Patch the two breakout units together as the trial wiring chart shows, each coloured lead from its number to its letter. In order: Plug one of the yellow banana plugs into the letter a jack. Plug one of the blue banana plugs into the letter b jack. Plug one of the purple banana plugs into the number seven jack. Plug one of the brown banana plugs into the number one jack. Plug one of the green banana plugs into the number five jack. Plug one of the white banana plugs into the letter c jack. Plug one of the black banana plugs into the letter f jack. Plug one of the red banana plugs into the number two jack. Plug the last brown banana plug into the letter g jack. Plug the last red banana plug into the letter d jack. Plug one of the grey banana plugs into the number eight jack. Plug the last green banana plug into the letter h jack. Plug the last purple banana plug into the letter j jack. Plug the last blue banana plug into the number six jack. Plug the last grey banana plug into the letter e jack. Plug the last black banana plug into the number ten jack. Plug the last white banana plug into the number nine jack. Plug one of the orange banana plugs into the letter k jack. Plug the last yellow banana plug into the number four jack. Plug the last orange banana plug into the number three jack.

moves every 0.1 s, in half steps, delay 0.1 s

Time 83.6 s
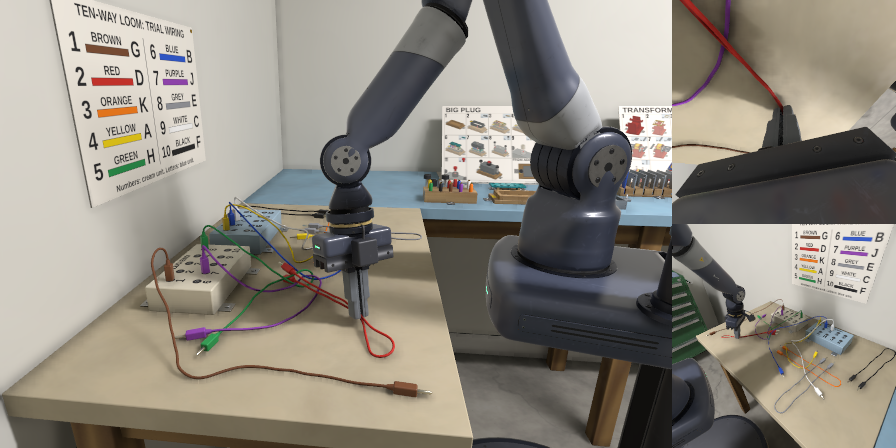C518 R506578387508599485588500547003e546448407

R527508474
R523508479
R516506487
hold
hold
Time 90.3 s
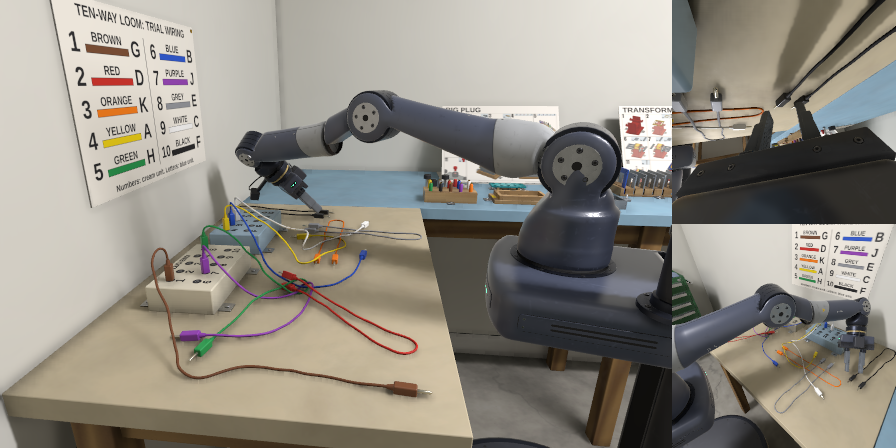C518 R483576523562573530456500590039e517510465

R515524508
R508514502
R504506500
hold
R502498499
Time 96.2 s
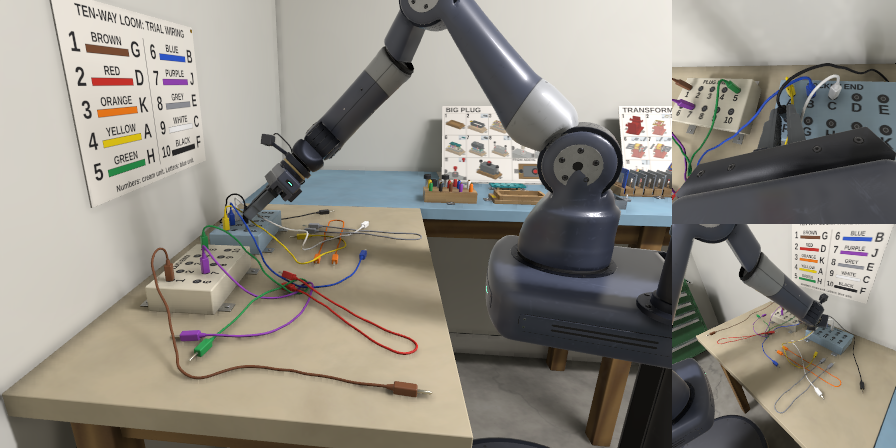C518 R447562466428566479473501596011e539459451

R501514502
hold
hold
R500512500
R500520500
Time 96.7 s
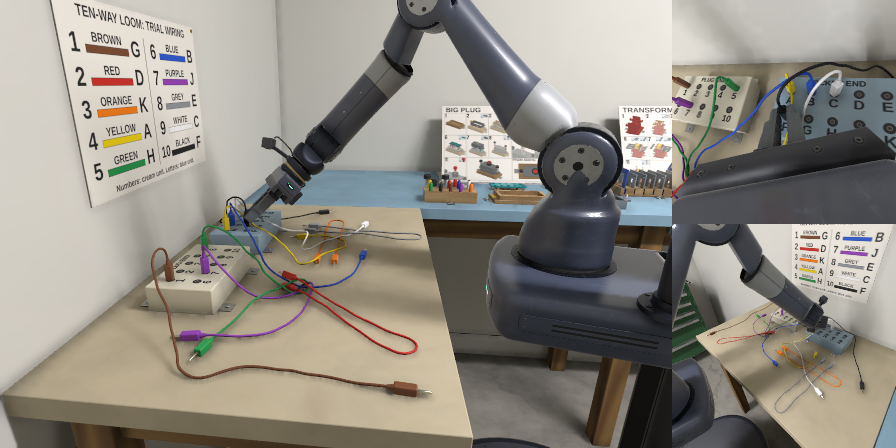C518 R447563466428566479473501596011e538460452

R501526502
R499532503
R499534503
hold
R501518502
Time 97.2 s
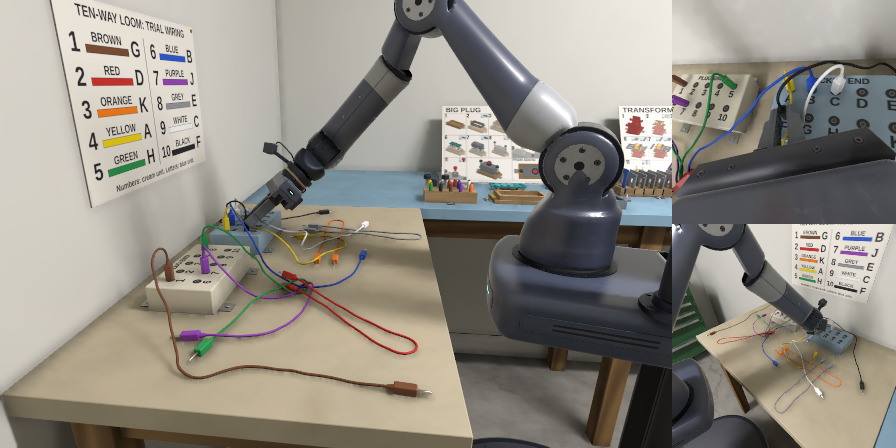C518 R447566466426564479473501596011e537462453

R501508502
R501502502
R501500502
R501498502
hold
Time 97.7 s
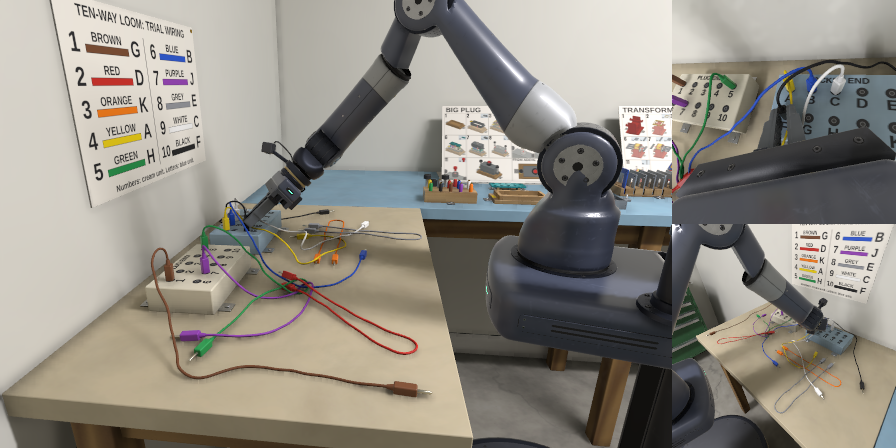C518 R447566466428566479473501596011e537462452

hold
R501498502500500500513
hold
hold
hold
R507492501
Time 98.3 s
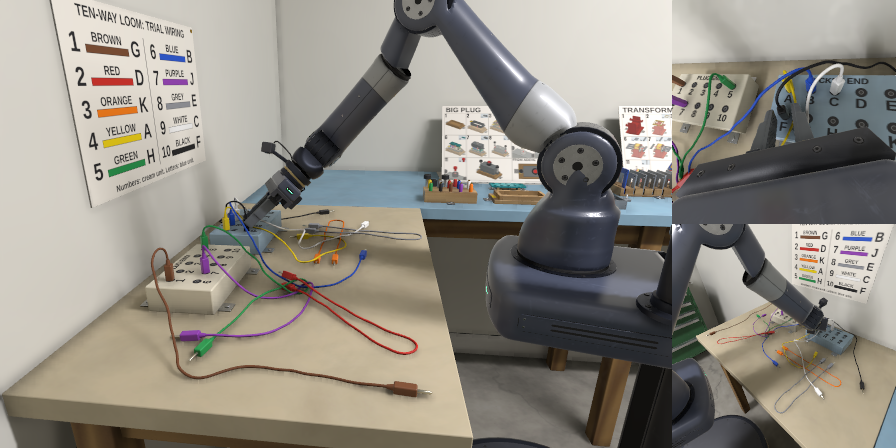C518 R447566466428566479473501596024e537462452

R515480503
R526466502
R537452496502500499500
R541446487507496496500
R541452478517488493500
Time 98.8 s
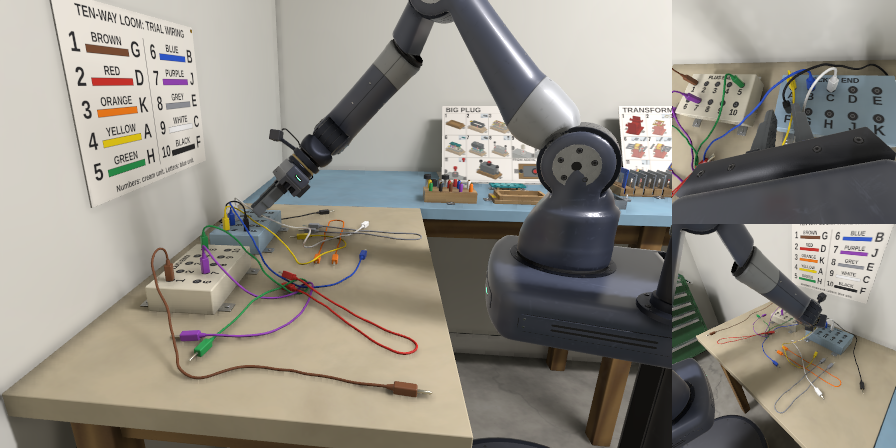C518 R454556466429567480472499596024e545454449

R534464471527480490500
R530472463538472487500
R529478457546466485500
R528484454551462482500
R527488449553462481500
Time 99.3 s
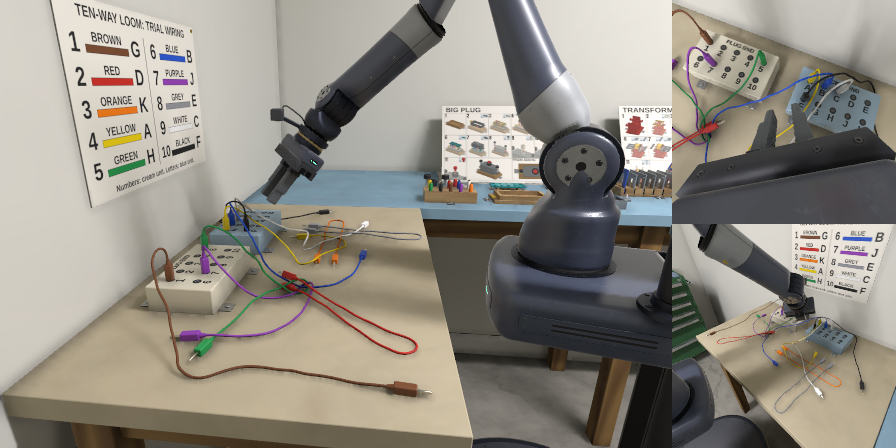C518 R462549455442581490447472580024e554444437

R526492447553460481500
R527496449553460481500
R526500450553460481500
R525502448554462483500
R525506448556460482500
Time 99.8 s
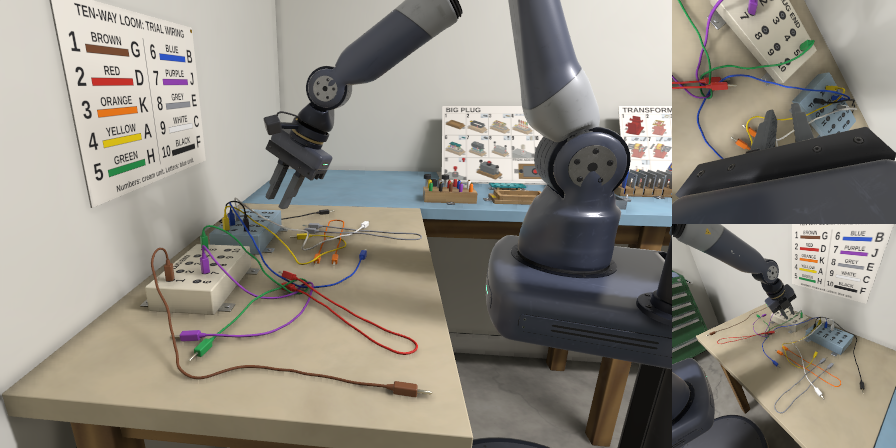C518 R468548440457589515418454535024e558441424

R521506450554460483500
R521510450554462483500
R520514453554462483500
R520520453555460480500
R520524456553462481500
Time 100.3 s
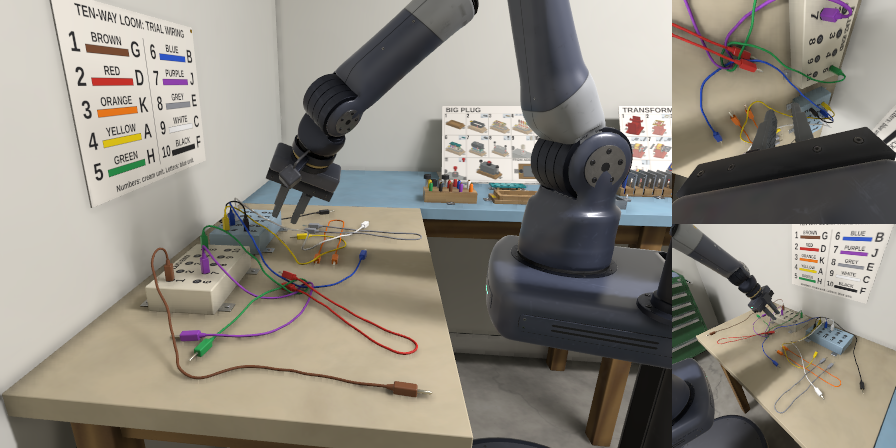C518 R474552426461581544408466481024e554443412

R518530457552462484500
R514534463548464484500
R511538469543468484500
R510542476535476488500
R509548484521484493500
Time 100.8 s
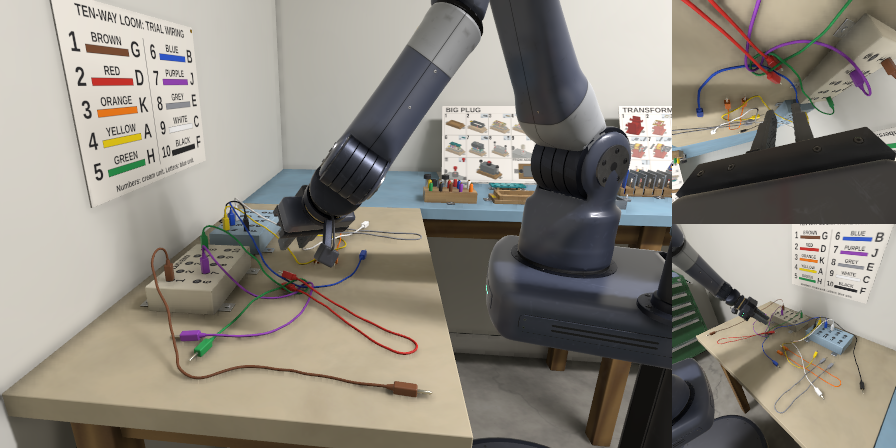C518 R477562416455564563417496445024e544452397

R506546490512490496500
R504536495
R504524498
hold
R501502502
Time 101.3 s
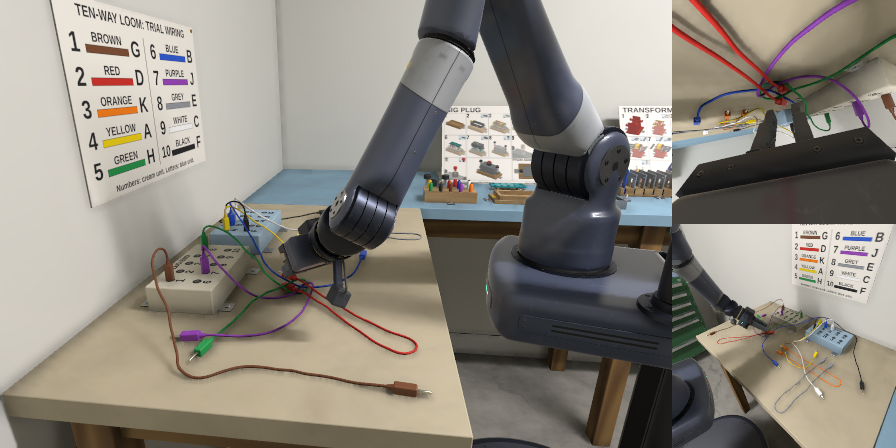C518 R478570414454561564419500441024e538458393

hold
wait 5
R498508517494492510500
R492516532488484520500
R488520533485482524500
R485522526486482521500
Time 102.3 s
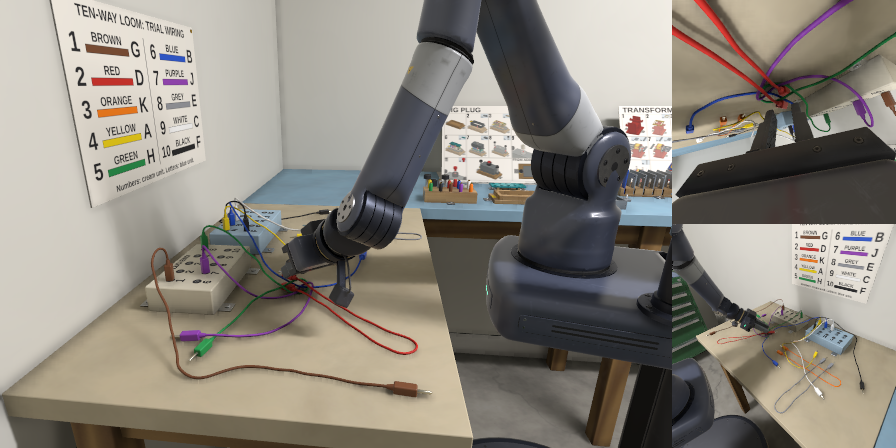C518 R476573419443560557424489436024e536458397

R486518516491488514500
R492514511495494507500
R497506504
hold
hold
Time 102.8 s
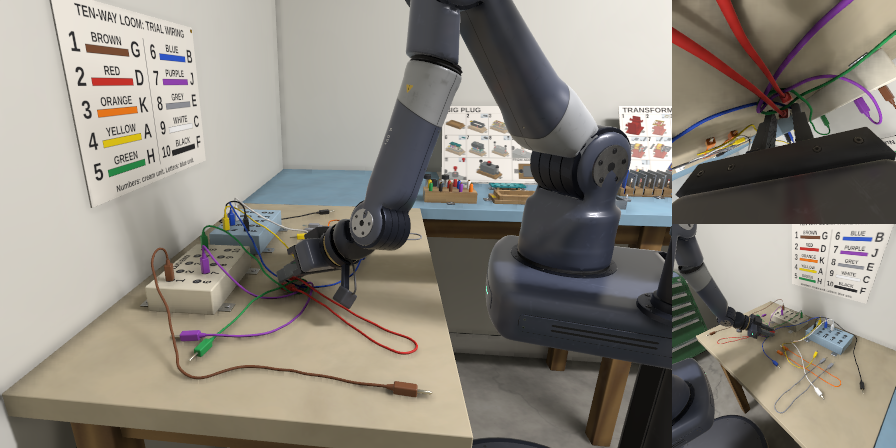C518 R474577422434557549431479431024e532461400

hold
R501500502500500500476
hold
hold
R503498501
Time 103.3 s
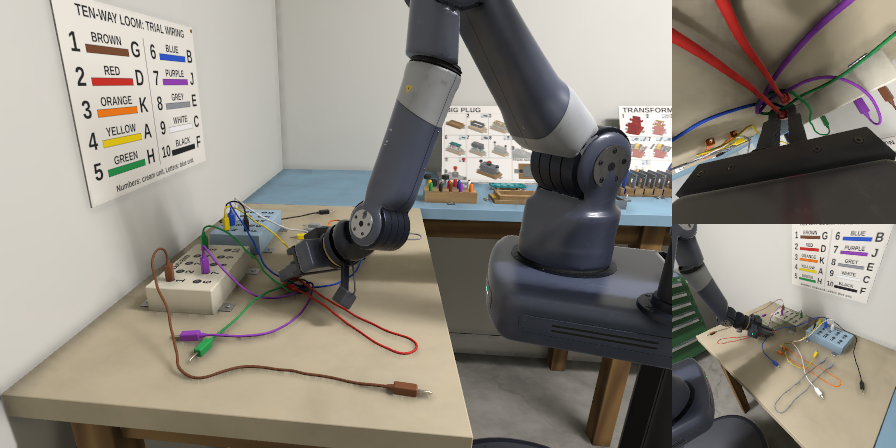C518 R473577422434557549431479431011e532461400

hold
hold
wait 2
R501480502499500503500
R499460503497502506500
R494442501491512509500
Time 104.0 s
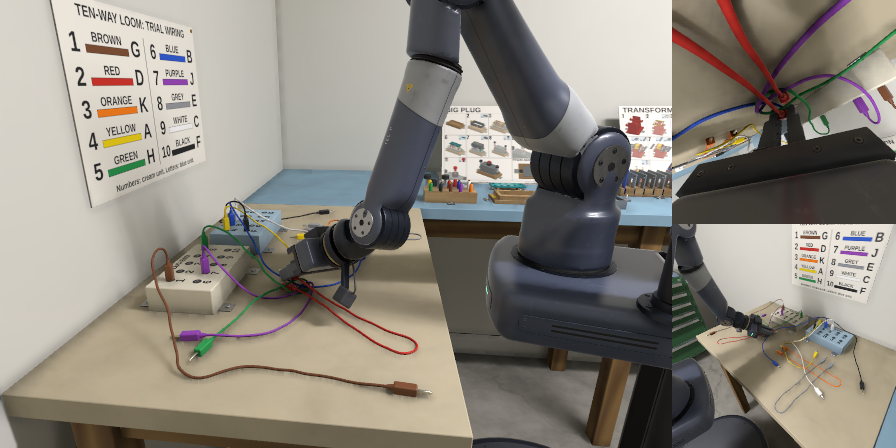C518 R473574422434557549431478431011e535458400

R488434499486524512500
R480432497476536510500
R474436498466546509500
R469442496456548507500
R465446494451546506500
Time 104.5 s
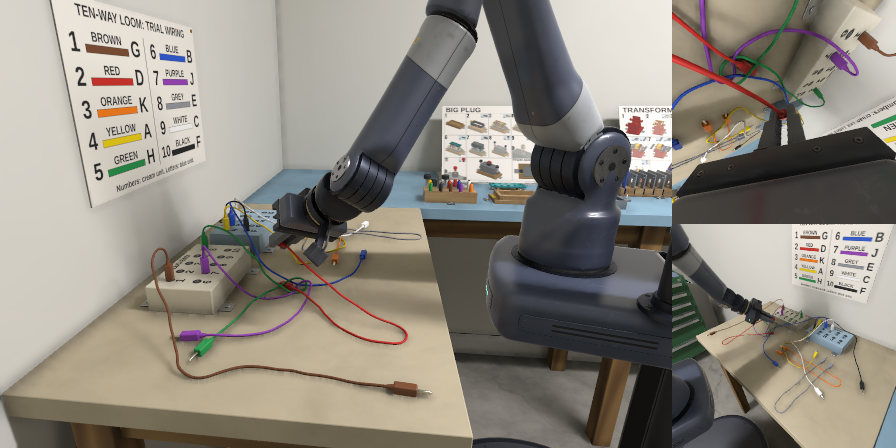C518 R468557421444563554417459462011e546449404

R462450493446542504500
R460456492444540505500
R455460492442536506500
R452466491439532505500
R447470490436528507500
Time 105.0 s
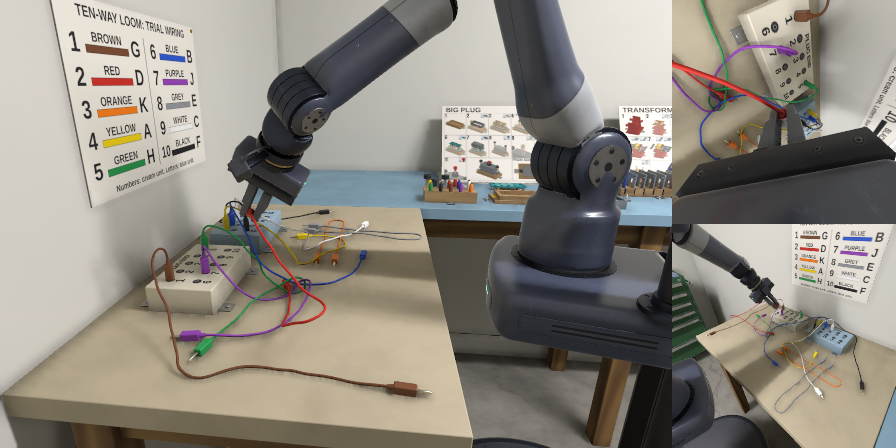C518 R456545419458584534415450518011e549446412

R444474489434526508500
R439482487433522511500
R436494486433520511500
R439512487434520508500
R444530489435522505500
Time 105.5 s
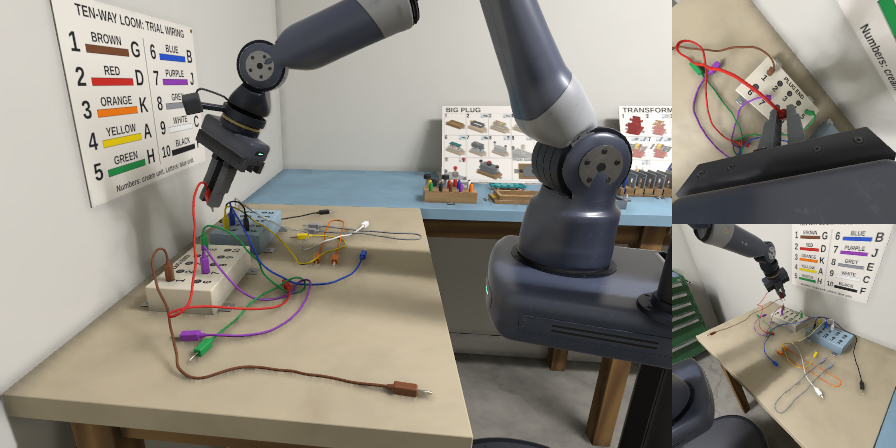C518 R442540416455589495426465557011e544449419

R455546492443520503500
R469556494454518502500
R482560496470512498500
R492558498484506495500
R499548498493502495500
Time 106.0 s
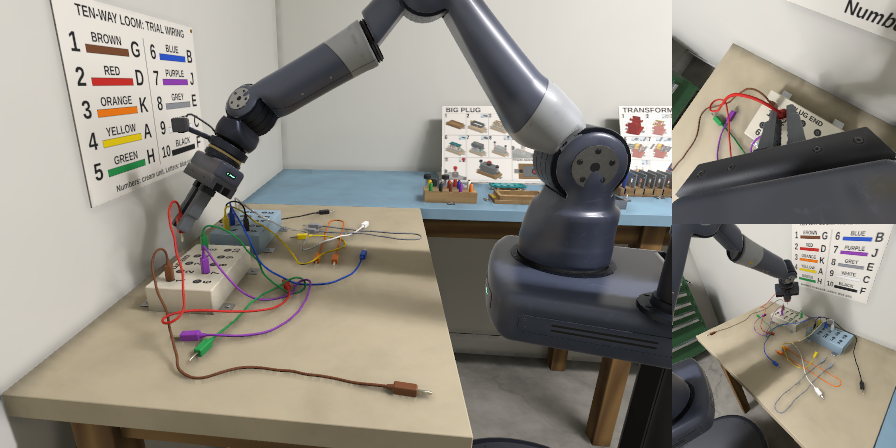C518 R430554414450578463438497578011e529462428

R502534499498500496500
R504516500501500497500
hold
R503498501
hold
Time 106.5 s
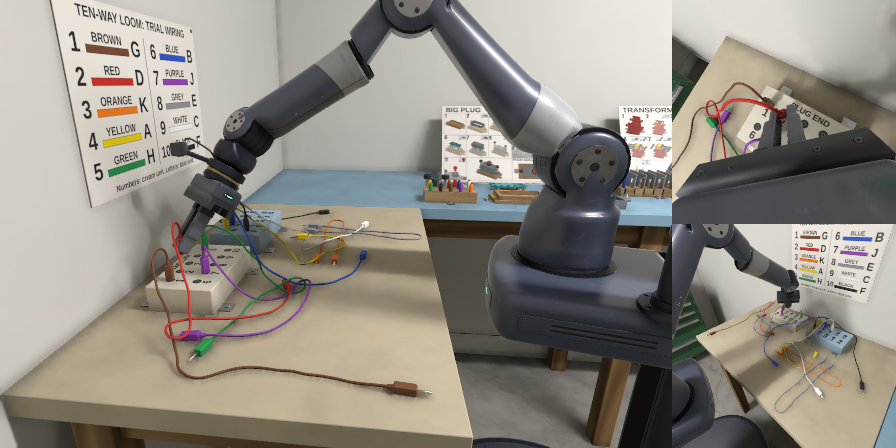C518 R430560414451579462438500579011e527464428

hold
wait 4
R497504495501500497500
R491508491502500495500
R494510492
R499510498
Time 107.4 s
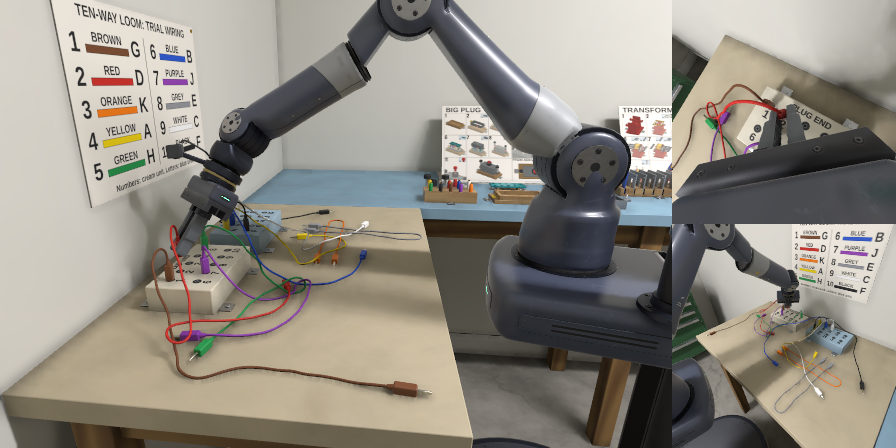C518 R428562413454580463438501579011e525466427

R503510501500500500500
R503510501
R503510501
R503512501
R500510500
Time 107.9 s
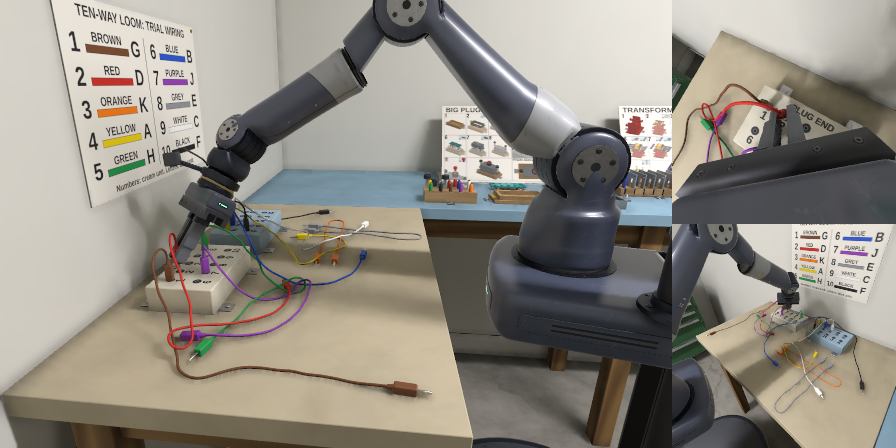C518 R428565413454581463438501579011e523468427

hold
hold
hold
R500508500
R500516500
R500522500
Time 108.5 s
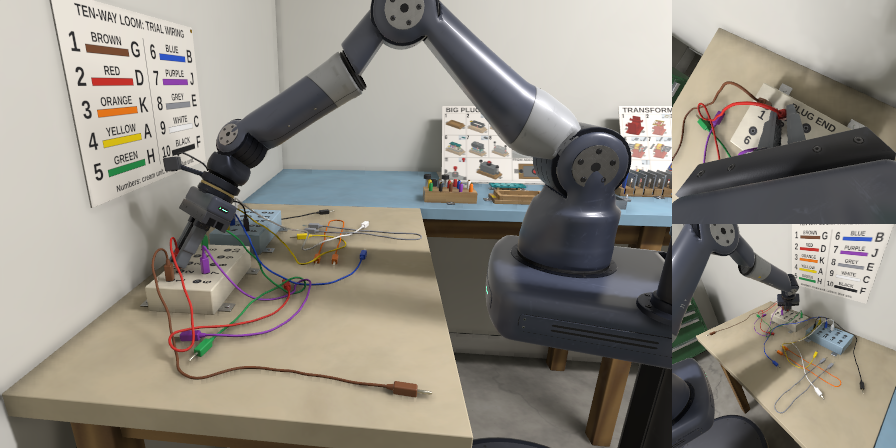C518 R428567413454581463438501579011e523469427

R500528500
R500526500
hold
R500518500
R500510500
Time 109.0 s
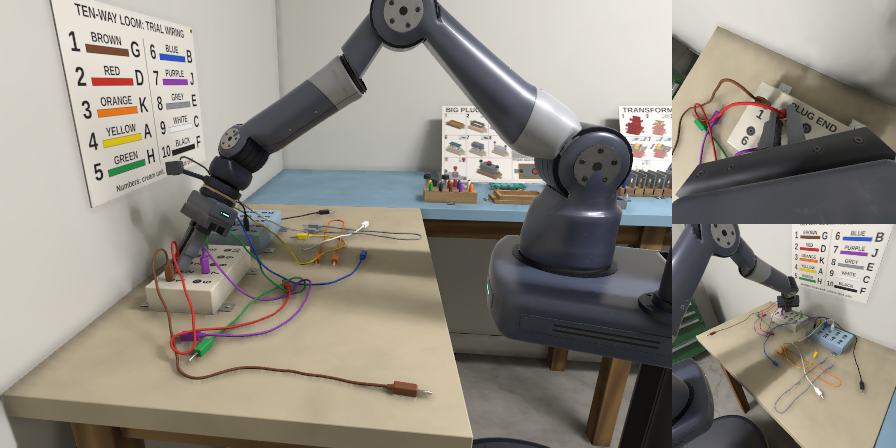C518 R428568413453580463438500579011e522470428

R500504500
R500500500
hold
hold
hold
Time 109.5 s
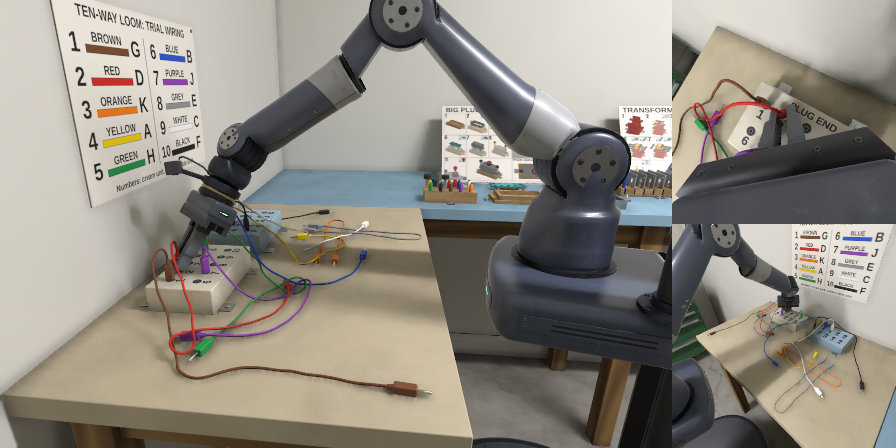C518 R428568413454581463438501579011e523469427

R500500500500500500513
hold
hold
hold
R506490503
R513474507
